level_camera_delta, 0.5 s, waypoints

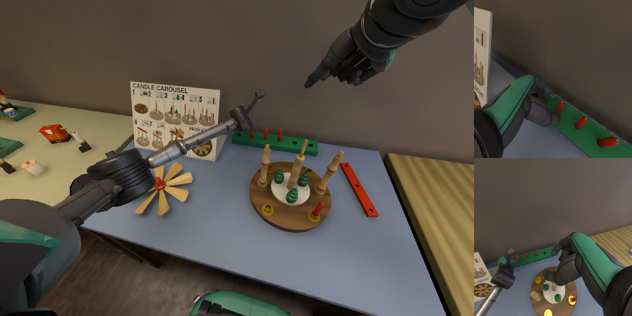R 156 144 347, -37 83 42, 77 2 64, 22, tips 15 21 124, 15 72 126, 6 44 75, -10 41 66, -22 39 60. L 40 446 607, 48 79 38, 64 -1 -77, 18, tips 15 -23 124, 15 -70 126, 6 -44 74, -10 -40 66, -22 -39 60. Base. Head 15 41. Camera 538, -2 72 69, 100 3 0

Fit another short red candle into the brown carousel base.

R500500500500500500499t500500500i500500500m500500500r500500500l500500500 L512523509501501501486t500491500i501513500m500499501r500500500l501500499 B500500500
